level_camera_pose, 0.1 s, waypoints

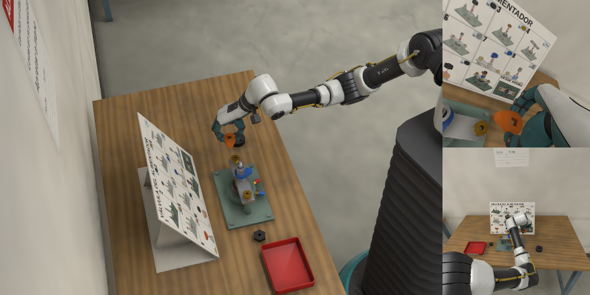R -47 1393 1292, -1 100 0, -100 -1 7, 32, tips 15 24 124, 24 71 125, 6 71 125, -10 43 56, -22 42 51. Base. Camera 1562, -4 74 67, 100 5 0
R488848573499600500400499507032t500500500i500500500m500500500r500500500l500500500 B500500500

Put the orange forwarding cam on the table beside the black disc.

R484863583498600500402498519018t503527491i498484496m500487495 B500501500
